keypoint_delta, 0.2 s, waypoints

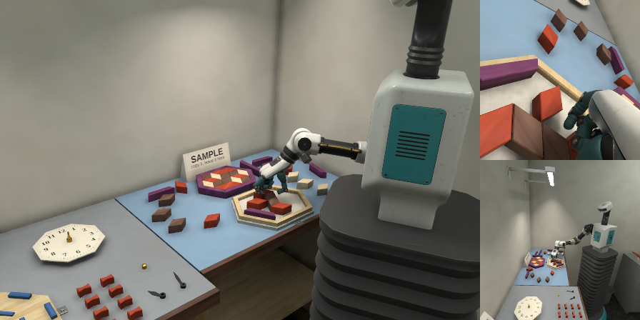R 119 690 1302, 0 100 0, -98 -1 -19, 28, tips 16 17 107, 16 77 108, 7 44 73, -10 40 63, -21 39 57. Base. Camera 730, 1 39 92, 100 -2 0

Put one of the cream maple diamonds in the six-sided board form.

R510490519503500510497500494t499500501i500501500m500500500r500500502l500500502 B500500500
